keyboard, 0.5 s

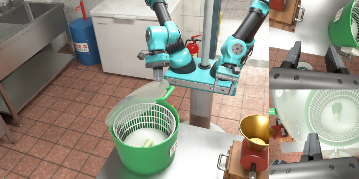R 34 670 917, -2 77 -63, -85 32 41, 0. L 312 755 901, -33 78 -52, -93 -18 32, 56. Camera 1060, -7 62 79, 99 11 0

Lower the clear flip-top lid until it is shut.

R> d35 f82 s23 q2
